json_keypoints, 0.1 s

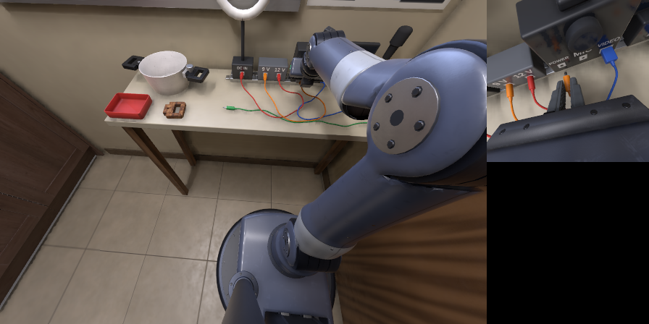R 582 0 863, 67 -4 -74, -6 -100 0, 11. Base. Camera 8 159 1228, 51 4 -86, 8 -100 0
{"arm": {"points": [502.0, 4.9, 951.8, 583.0, 15.2, 862.5, 581.0, -16.1, 862.6]}, "base": [0.0, 0.0, 0.000]}

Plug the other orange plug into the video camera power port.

{"arm": {"points": [511.8, 2.1, 941.3, 591.9, 11.2, 851.9, 591.6, -8.8, 851.8]}, "base": [0.2, 0.0, 0.000]}
